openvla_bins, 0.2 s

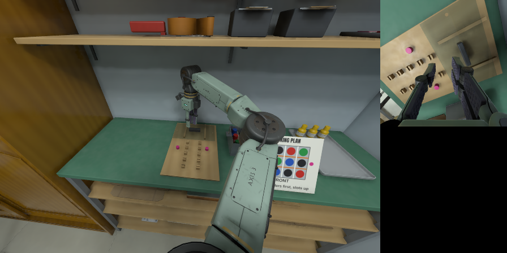R 2 -22 704, -1 81 59, 56 -49 67, 30. Base. Camera 526, 0 -80 -60

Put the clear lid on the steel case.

132 121 137 128 106 111 64 128 128 128
